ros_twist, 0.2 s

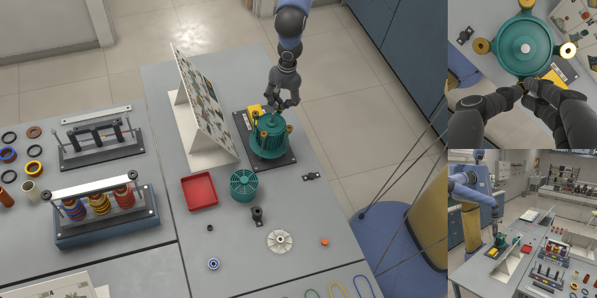R 582 -393 203, -1 0 -100, 70 -71 0, 0, tips 0 -11 176, 15 11 178, -15 9 177. Base. Camera 1033 484 1357, -15 -54 -83, -96 27 0

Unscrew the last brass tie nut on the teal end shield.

twist: {linear: {x: -0.001, y: 0.001, z: 0.005}, angular: {x: 0.01, y: 0.03, z: -0.45}}
gripper: {position: 0.000}
thumb: {thumb_x: 0.000, thumb_y: -0.060, thumb_z: 0.018}
index: {index_x: 0.000, index_y: 0.054, index_z: 0.014}
middle: {middle_x: 0.000, middle_y: 0.050, middle_z: 0.009}
cmd_vel: {linear: {x: 0.000, y: 0.000}, angular: {z: 0.00}}
